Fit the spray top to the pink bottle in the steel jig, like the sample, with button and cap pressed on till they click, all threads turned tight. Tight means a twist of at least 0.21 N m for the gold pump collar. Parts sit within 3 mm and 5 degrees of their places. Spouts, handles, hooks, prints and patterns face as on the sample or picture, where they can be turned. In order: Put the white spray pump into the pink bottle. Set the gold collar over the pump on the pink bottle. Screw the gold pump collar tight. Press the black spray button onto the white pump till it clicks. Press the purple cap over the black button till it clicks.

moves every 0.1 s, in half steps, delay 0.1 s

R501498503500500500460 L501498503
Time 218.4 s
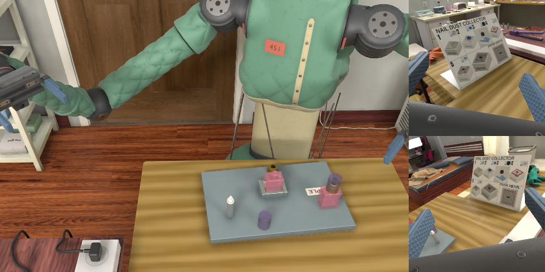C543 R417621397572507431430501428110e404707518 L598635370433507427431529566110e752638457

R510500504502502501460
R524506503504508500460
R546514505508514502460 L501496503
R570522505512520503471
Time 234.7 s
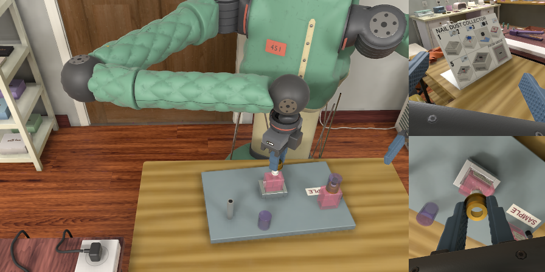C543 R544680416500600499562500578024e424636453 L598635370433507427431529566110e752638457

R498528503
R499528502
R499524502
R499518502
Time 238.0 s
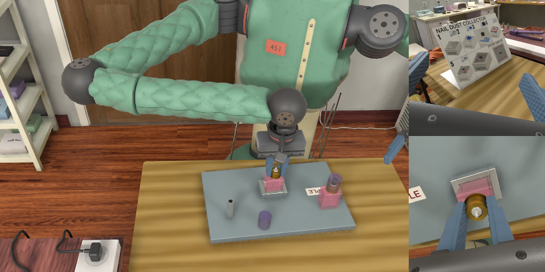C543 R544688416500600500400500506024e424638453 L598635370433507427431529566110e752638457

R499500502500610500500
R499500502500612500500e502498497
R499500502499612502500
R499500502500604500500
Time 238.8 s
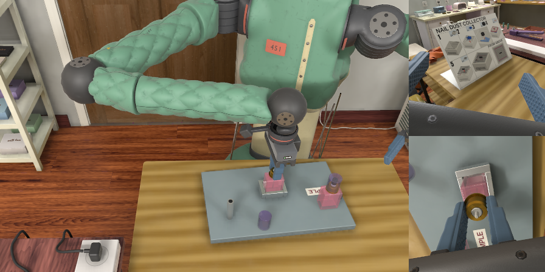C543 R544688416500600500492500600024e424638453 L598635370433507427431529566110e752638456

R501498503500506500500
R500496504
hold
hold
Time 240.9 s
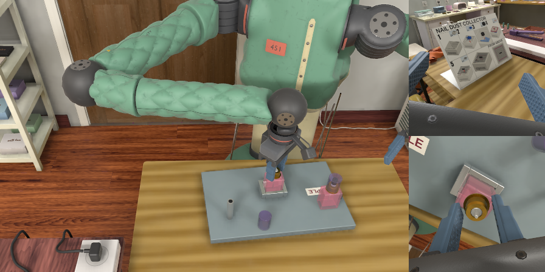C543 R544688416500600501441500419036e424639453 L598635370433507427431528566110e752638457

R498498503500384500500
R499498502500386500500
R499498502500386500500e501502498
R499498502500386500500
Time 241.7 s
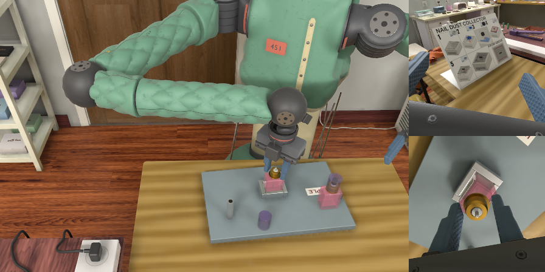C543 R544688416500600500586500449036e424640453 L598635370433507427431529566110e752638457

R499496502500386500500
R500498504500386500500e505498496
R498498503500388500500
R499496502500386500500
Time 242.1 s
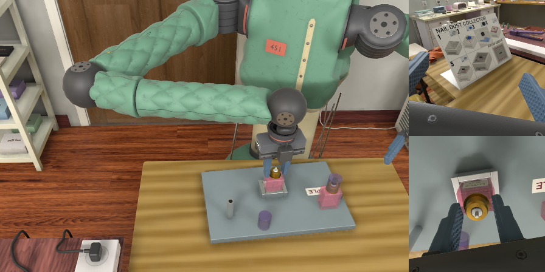C543 R544688416500600500596500529036e424641453 L598635370433507427431529566110e752638457

R499496502500392500500
R499498502500406500500
R499498502500428500485
R499498502500456500500
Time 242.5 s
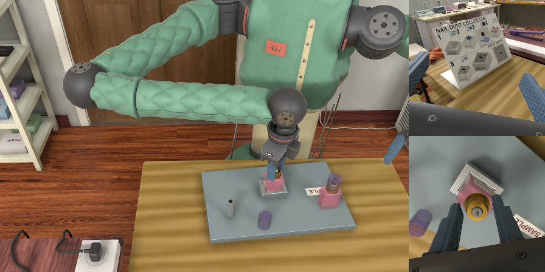C543 R544688416500600500553500585036e424641453 L598635370433507427431529566110e752639456

R501498503500482500500
hold
hold
R498498503498500499500
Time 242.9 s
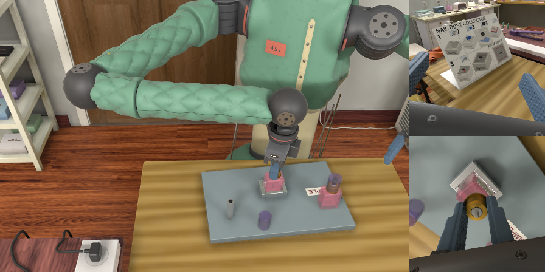C543 R544688416500600501541500591024e424642453 L598635370433507427431529566110e752639457

R498498503498500499496
hold
hold
R499498502500528500500e501496498
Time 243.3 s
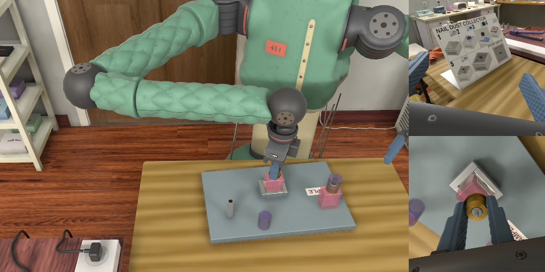C543 R544688416500600500541500591024e424642453 L598635370433507427431529566110e752639457

R499498502500558500500
R499498502500584500500
R499498502500604500500
R499498502500610500500
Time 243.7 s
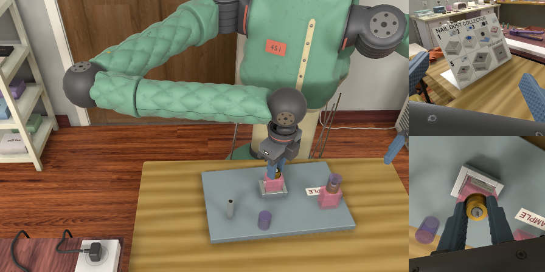C543 R544688416500600500578500563024e424641453 L598635370432507427431528566110e752638457

R499498502500612500500
R499498502500616500500e501498498
R499498502500616500500
R499498502499612502500
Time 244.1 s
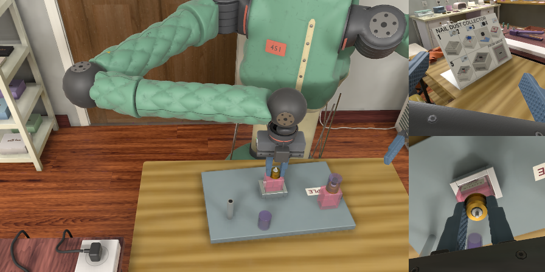C543 R544688416500600501599500486024e424641453 L598635370433507427431529566110e752638457

R499498502499612502500
R499498502498616499500
R499498502498616499500e500500500
R499498502500614500500
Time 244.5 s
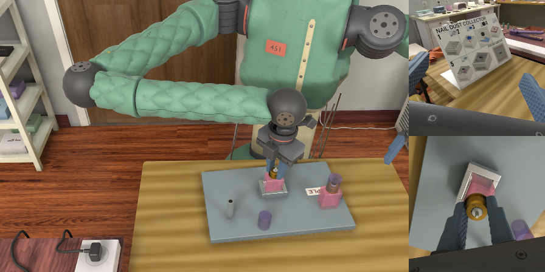C543 R544688416500600500557500417024e424641453 L598635370433507427431529566110e752639456

R499498502499612502500
R499498502499614502500
R499498502500614500500
R499498502500614500500e501498498
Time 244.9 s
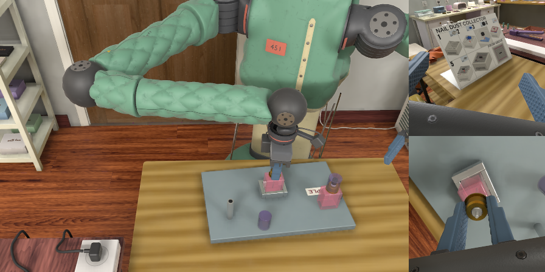C543 R544688416500600501478501402024e424640453 L598635370433507427431528566110e752638457

R499498502499614502500
R501498503499614502500
R499498502499612502500
R499498502498614499500
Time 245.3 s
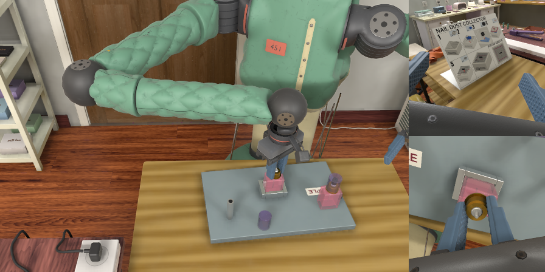C543 R544688416500600500413500450024e424639453 L598635370433507427431529566110e752638457

R499498502498614499500e504498498
R499498502500614500500
R499496502500614500500
R499496502500614500500
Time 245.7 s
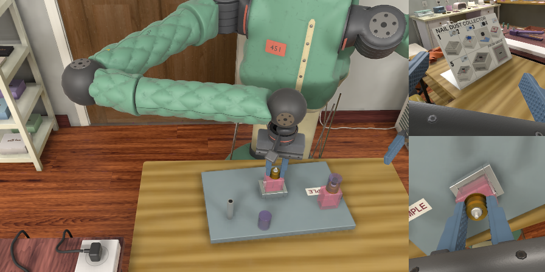C543 R544688416500600501404500529024e424639453 L598635370433507427431529566110e752639457

R499498502499616502500
R499498502499614502500e502494497
R501496503500612500500
R499496502498592499500
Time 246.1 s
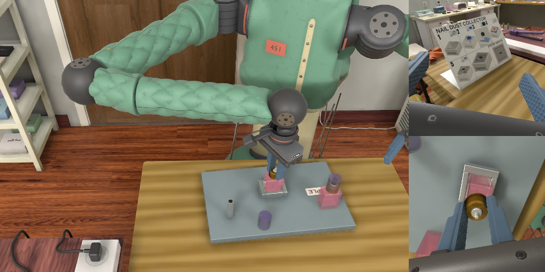C543 R544688416500600500457499590024e424638453 L598635370433507427431529566110e752638457

R499498502498570499512
R499498502500542500500
R501496503500518500500
R500496504500506500500
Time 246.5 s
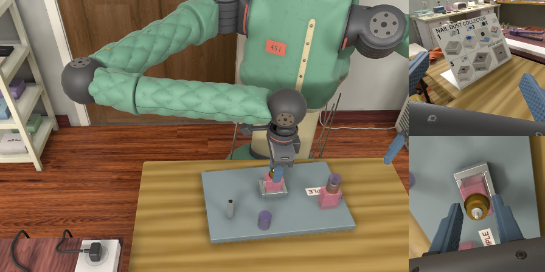C543 R544688416500600500499500600036e424638453 L598635370433507427431529566110e752638457

R498498503
hold
R499498502
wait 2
R499498502500472500500
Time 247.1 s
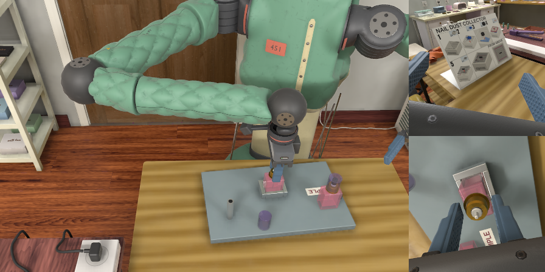C543 R544688416500600500501500600036e424638453 L598635370433507427431529566110e752638457

R499498502500442500500
R499498502500414500500
R499496502500396500500e502502497
R499496502500390500500
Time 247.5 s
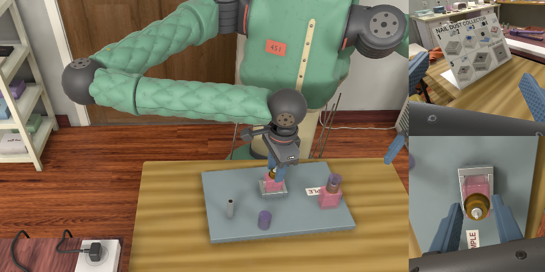C543 R544688416500600501464499593036e424638453 L598635370433507427431529566110e752638457

R500496504498386499500
R500498504501386498500
R499498502500384500500e498504499
R499498502500388500500
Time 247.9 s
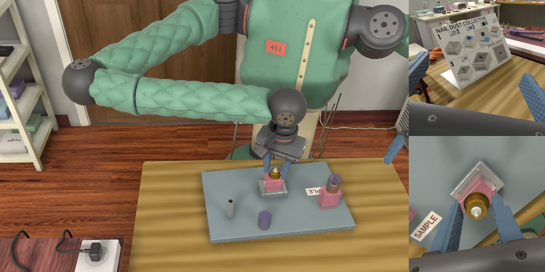C543 R544688416500600500407500538036e424639453 L598635370433507427431529566110e752638457

R499496502500386500500
R499498502500384500500
R499498502498386499500
R499498502501384498500e504504498
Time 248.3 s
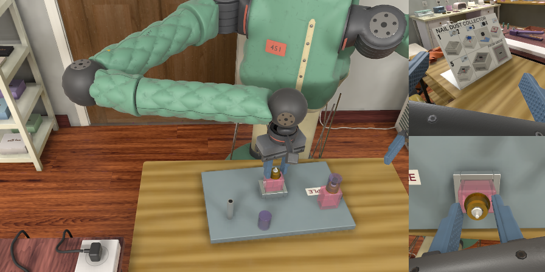C543 R544688416499600500409500458036e424639453 L598635370433507427431529566110e752638457

R499496502500386500500
R499496502500386500500
R500498504500388500500
R499498502501384498500
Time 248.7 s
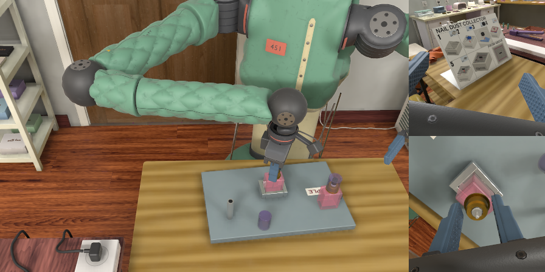C543 R544688416500600500469500405036e424639453 L598635370433507427431528566110e752638457

R499498502501386498500
R499498502500388500500e498502499
R501496503500386500500
R501496503500388500500
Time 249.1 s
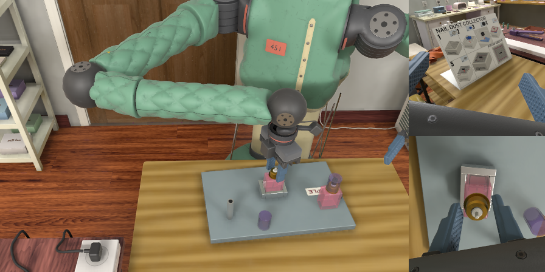C543 R544688416500600500550500413036e424640453 L598635370433507427431529566110e752638457

R499498502500386500500
R498498503500386500500
R498498503501388498500e504502498
R499498502501386498500
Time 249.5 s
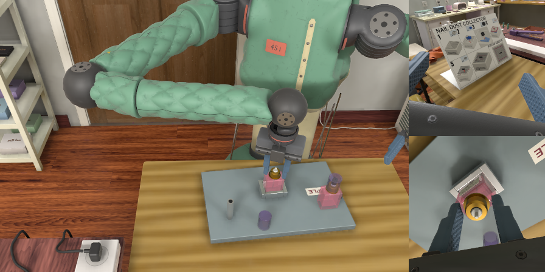C543 R544688416500600500597501478036e424641453 L598635370433507427431529566110e752638457

R499496502500386500500
R499496502500386500500
R499498502500392500500e501502498
R499498502500406500500
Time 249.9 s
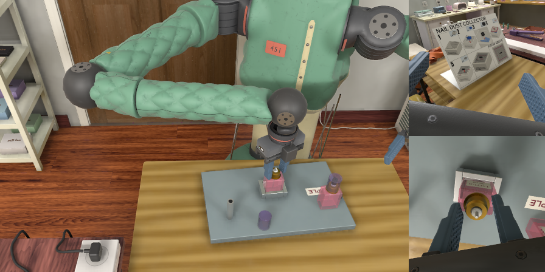C543 R544688416500600501583500556036e424641453 L598635370433507427431529566110e752639456

R499496502498428499485
R500500504500458500500
R499498502500482500500
hold
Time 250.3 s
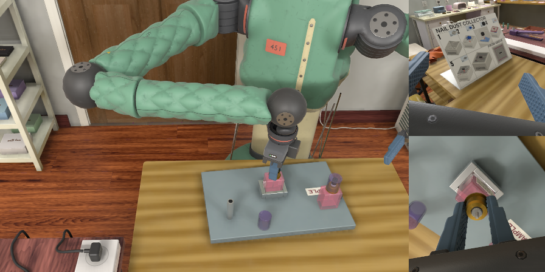C543 R544688416500600500543500590024e424641453 L598635370432507427431528566110e752638457

hold
R499498502500500500496
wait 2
R499498502498528499500
R499498502498558499500
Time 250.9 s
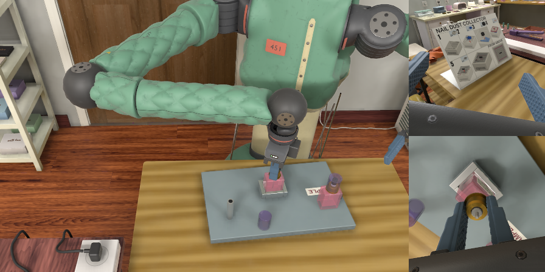C543 R544688416500600501541500591024e424641453 L598635370433507427431529566110e752638457

R499498502500586500500
R499498502500604500500e501498498
R499498502500614500500
R499498502500612500500
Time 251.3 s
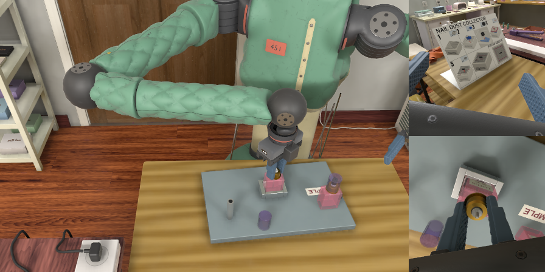C543 R544688416500600500584500555024e424641453 L598635370433507427431529566110e752638457

R499498502500614500500
R499498502499614502500
R498498503499614502500e505496496
R500498504500616500500
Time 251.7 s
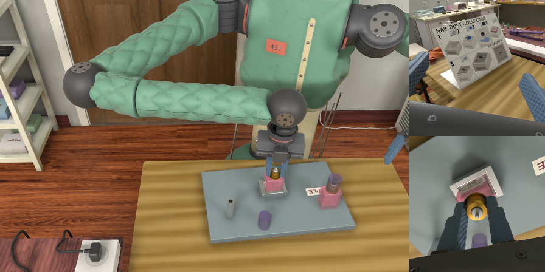C543 R544688416500600501597500477024e424641453 L598635370433507427431529566110e752638457

R499498502500612500500
R499498502500614500500
R499498502499614502500
R499498502499614502500
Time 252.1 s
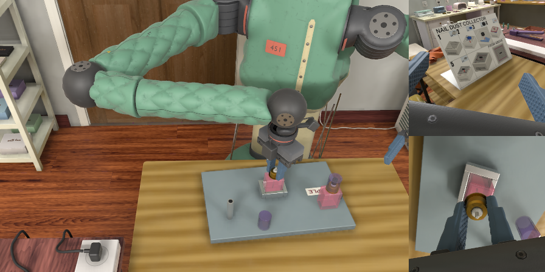C543 R544688416500600501548501412024e424640453 L598635370433507427431529566110e752639456

R499498502500614500500e504498498
R499498502498614499500
R499498502499614502500
R499498502499612502500
